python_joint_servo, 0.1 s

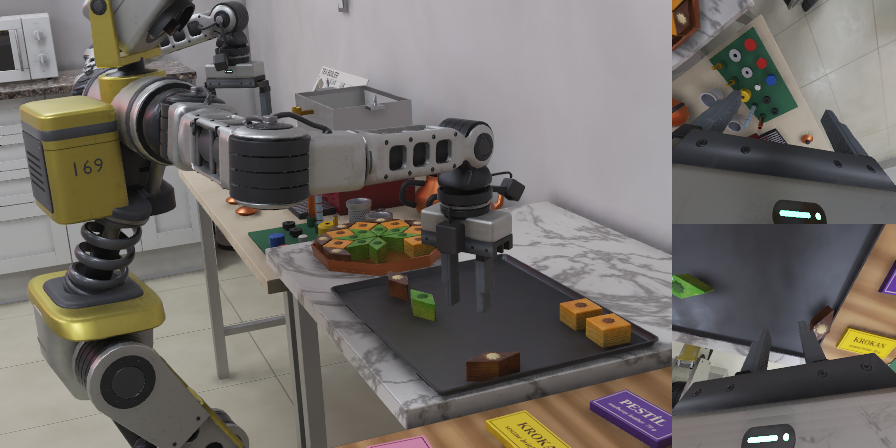R joints 81 100 -87 111 -90 84 -6, 305 -480 85, 0 0 -100, 31 -95 0, 38. L joints 112 74 -90 122 -74 104 -94, 340 301 220, 0 0 -100, -59 81 0, 110. Torso joints 364. Base. Camera -363 -1350 528, 46 84 -29, 86 -50 -7
right.servo_j([1.419, 1.742, -1.519, 1.943, -1.578, 1.467, -0.110])
right.gripper.move(0.038)
left.servo_j([1.947, 1.286, -1.579, 2.125, -1.290, 1.809, -1.636])
left.gripper.move(0.110)
torso.move(0.364)
base.move(0.000, 0.000, 0.000)

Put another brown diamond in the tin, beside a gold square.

right.servo_j([1.468, 1.791, -1.594, 1.836, -1.578, 1.443, -0.145])
left.servo_j([1.944, 1.286, -1.581, 2.127, -1.293, 1.805, -1.636])
torso.move(0.365)
